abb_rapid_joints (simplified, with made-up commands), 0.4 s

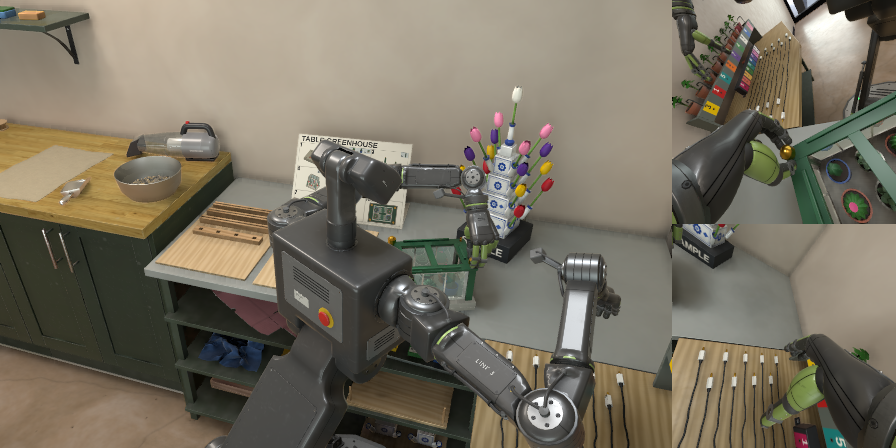R joints 89 104 -60 126 -87 79 -156, 333 -419 254, 0 0 -100, 100 0 0, 96, tips 15 -12 123, 21 106 124, 4 106 125, -13 107 122, -28 104 102. L joints 92 10 -85 68 124 -81 -67, 460 -61 168, 0 0 -100, 56 83 0, 24, tips 15 -27 124, 24 -66 126, 6 -66 125, -10 -41 59, -22 -40 54. Torso joints 363. Base. Camera -652 -739 1065, 57 63 -53, 74 -67 -1
T_ROB_R: MoveAbsJ [89.3,104.3,-60.3,126.4,-87.2,79.2,-155.9], v10, fine, tool0;
T_ROB_R: g_MoveTo 96.0;
T_ROB_R: Set_thumb [15.0,-12.1,123.1];
T_ROB_R: Set_index [21.1,105.7,124.2];
T_ROB_R: Set_middle [4.0,106.3,125.3];
T_ROB_R: Set_ring [-12.5,106.7,121.6];
T_ROB_R: Set_little [-28.1,104.4,102.2];
T_ROB_L: MoveAbsJ [92.2,10.0,-85.0,67.6,123.6,-80.8,-67.4], v10, fine, tool0;
T_ROB_L: g_MoveTo 23.5;
T_ROB_L: Set_thumb [15.1,-27.4,124.1];
T_ROB_L: Set_index [23.7,-66.0,125.5];
T_ROB_L: Set_middle [6.2,-65.9,125.1];
T_ROB_L: Set_ring [-10.4,-41.1,59.1];
T_ROB_L: Set_little [-22.2,-40.4,54.3];
Set_torso [362.7];
Set_base [0.0,0.0,0.0];

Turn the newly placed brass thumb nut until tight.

T_ROB_R: MoveAbsJ [89.0,104.8,-61.2,126.6,-87.6,78.0,-156.2], v10, fine, tool0;
T_ROB_R: Set_thumb [14.9,-12.0,123.1];
T_ROB_L: MoveAbsJ [101.1,21.1,-97.7,92.7,107.7,-49.3,-12.8], v300, fine, tool0;
T_ROB_L: g_MoveTo 27.8;
T_ROB_L: Set_thumb [15.2,-25.5,124.3];
T_ROB_L: Set_index [23.8,-68.5,125.6];
T_ROB_L: Set_middle [6.2,-67.6,125.3];
T_ROB_L: Set_ring [-10.4,-41.0,63.6];
T_ROB_L: Set_little [-21.2,-40.4,56.4];
Set_torso [367.2];
